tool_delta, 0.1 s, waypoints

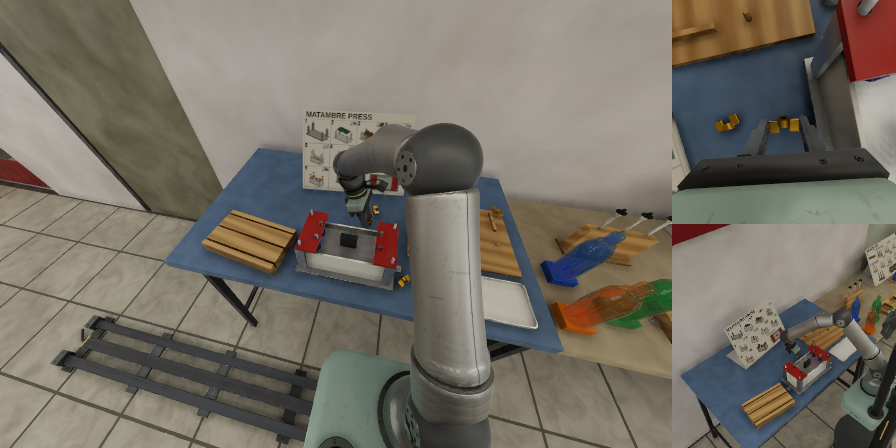R 110 575 504, 36 93 -12, -33 1 -94, 43. Base. Head 12 50. Camera 1449, 0 76 65, 100 0 0

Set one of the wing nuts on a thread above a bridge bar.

R511503468501467503490 B500500500
